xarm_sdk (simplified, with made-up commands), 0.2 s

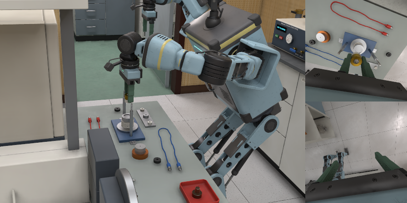R 305 -422 215, 0 0 -100, 0 -100 0, 110. L 584 271 151, 0 1 -100, 5 -100 -1, 29. Base. Camera 901 1500 716, -29 -86 -42, -95 30 4
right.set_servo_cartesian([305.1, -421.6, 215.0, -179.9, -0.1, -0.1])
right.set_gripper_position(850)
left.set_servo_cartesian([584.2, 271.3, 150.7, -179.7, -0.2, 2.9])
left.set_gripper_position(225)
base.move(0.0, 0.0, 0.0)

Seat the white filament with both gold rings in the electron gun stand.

right.set_servo_cartesian([305.0, -421.1, 215.1, -179.9, -0.1, -0.1])
left.set_servo_cartesian([584.6, 260.2, 111.6, -180.2, -0.3, -0.6])
left.set_gripper_position(150)
base.move(-0.1, 0.1, 0.0)
